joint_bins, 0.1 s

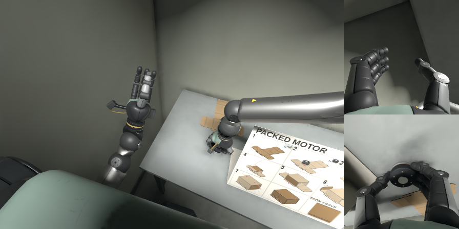R joints 95 19 -125 102 -59 -10 109, 498 -117 26, 12 -7 -99, 47 88 -1, 53, tips 0 -33 144, 23 28 146, 0 38 147, -23 31 146. L joints -23 10 -6 134 2 36 150, 439 191 439, 55 -15 82, -78 -45 44, 60, tips 0 40 145, 23 -38 147, 0 -38 147, -23 -38 147. Torso joints 788. Base. Camera 127 22 689, 60 18 -78, 28 -96 0

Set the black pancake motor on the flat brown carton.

129 128 129 129 127 128 129 77 128 128 128 128 128 128 128 128 128 128 128 128 128 128 128 128 128 128 128 119 128 128 128 128 128 128 128 128 128 128 128 128 128 128 128 128
